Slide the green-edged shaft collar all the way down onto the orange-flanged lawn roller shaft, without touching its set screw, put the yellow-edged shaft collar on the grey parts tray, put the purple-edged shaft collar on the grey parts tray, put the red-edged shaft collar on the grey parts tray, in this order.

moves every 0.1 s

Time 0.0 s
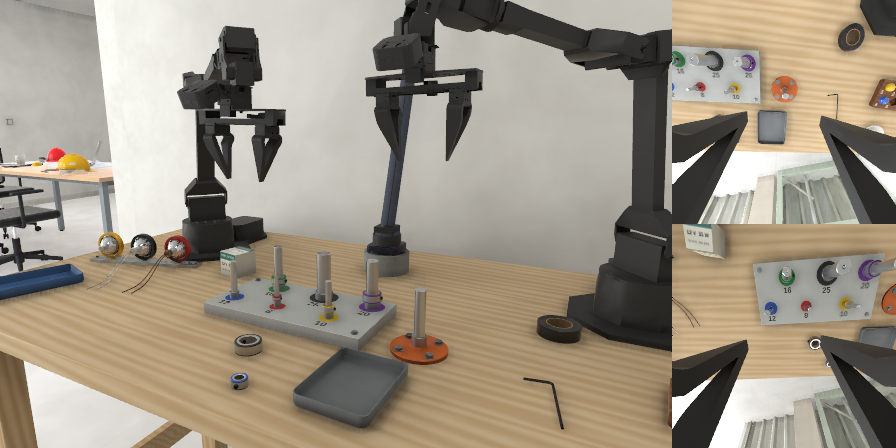C513 R460523442499600502588501452066 L528512412501600500588499452066

R500492500498500499500 L501494500500500502500
R494491504 L496496503499502503500
R486490510497500499500 L490499506498505503500
R471491520 L479505514496510505500
R455489531495500498500 L467511523494515506496
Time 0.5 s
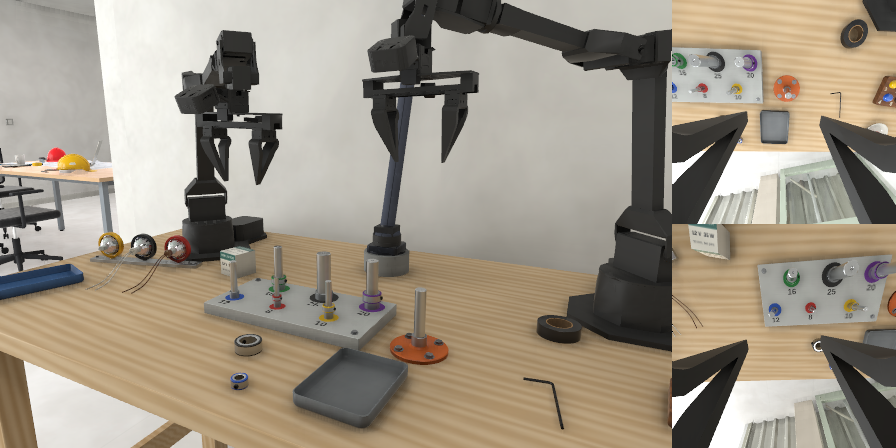C513 R458524445499600503588502453066 L526514413500600499586499448066

R443491539 L459515529493519507500
R439494544496501499500 L456517533493521508500
R441494544 L455517534493522509500
R446493542 L454516534493522510496
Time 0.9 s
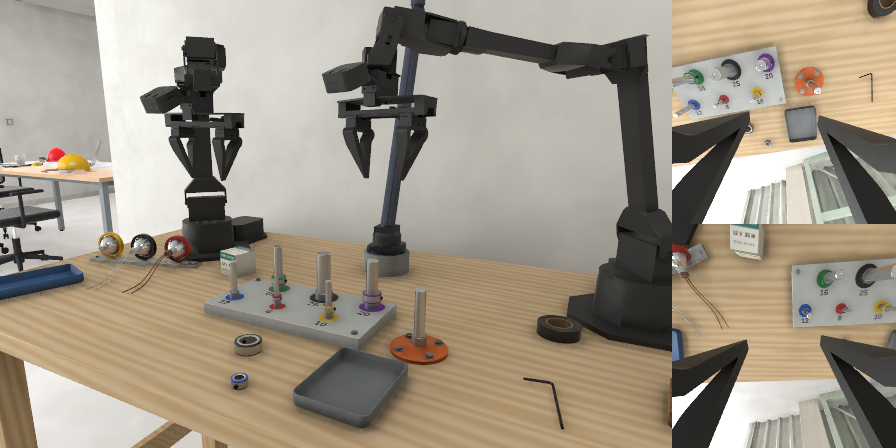C513 R440524457500600501588501453066 L514521423494600493572499431062

R455493535 L455515533494522510500
R466493526 L456515532494522510500
R479494516 L457516531495521511500
R489495509 L456518531495521511497
